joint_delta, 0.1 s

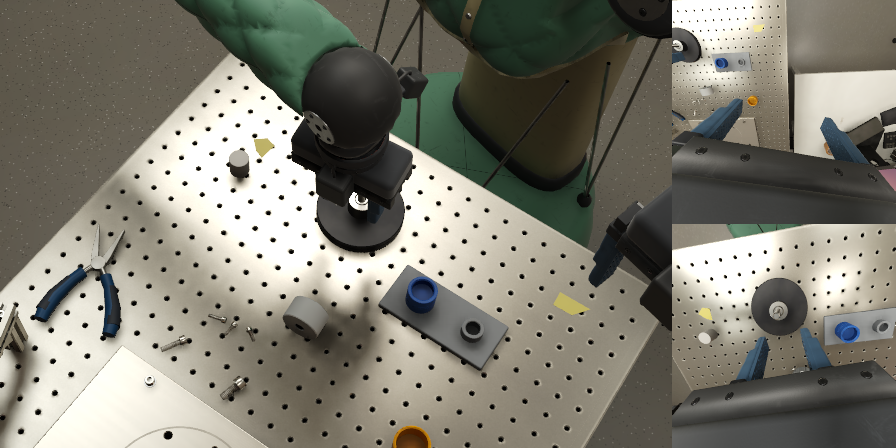R joints 112 7 -95 105 -63 84 -105, 538 223 965, -11 -4 -99, -35 94 0, 46. L joints 9 117 15 110 124 -102 25, 524 552 1195, 0 0 -100, 0 100 0, 110. Torso joints 479. Camera 954 623 1929, -35 -35 -87, -76 64 5

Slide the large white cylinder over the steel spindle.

R468468498398556561438508 L501500500501500500501500
